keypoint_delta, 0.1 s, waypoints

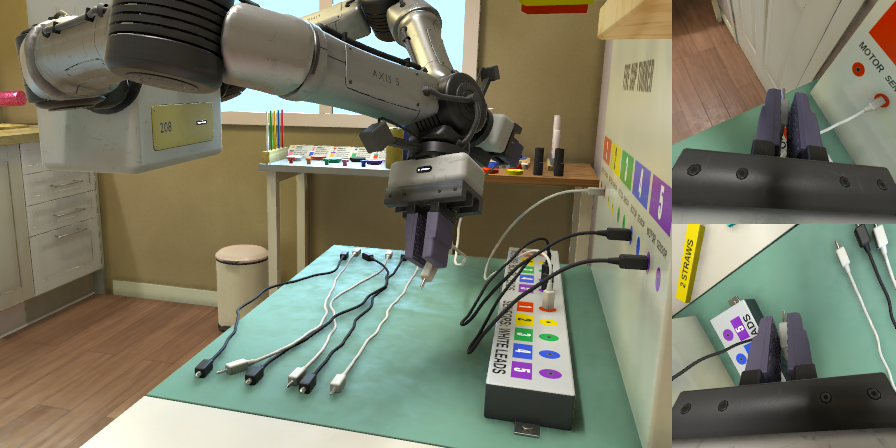R 98 179 655, -15 85 -51, -80 20 57, 10. L 290 116 1056, 70 45 55, 61 0 -79, 10. Base. Camera 323, 0 22 98, 100 -1 0

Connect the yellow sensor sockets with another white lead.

R508469491505517530524514522 L505484485510500476528500464 B500500500
